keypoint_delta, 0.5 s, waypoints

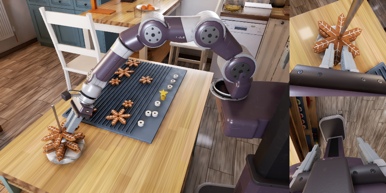R 631 419 795, 0 100 0, 99 0 -14, 94. L -287 589 604, -52 79 -32, -53 -1 85, 21. Base. Camera 693, 0 59 81, 100 -1 0

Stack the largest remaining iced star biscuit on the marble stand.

R500500500 L501521500500500496496500504 B500500500
